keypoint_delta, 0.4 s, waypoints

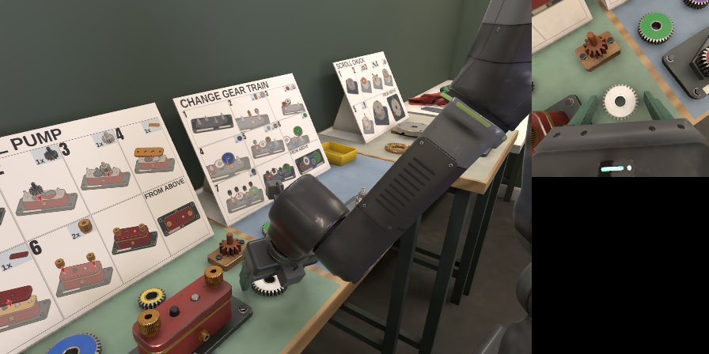R 3 421 507, -20 85 49, 92 0 39, 82. Camera 442, 0 42 91, 100 1 0

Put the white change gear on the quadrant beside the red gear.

R500500500527499511473500489
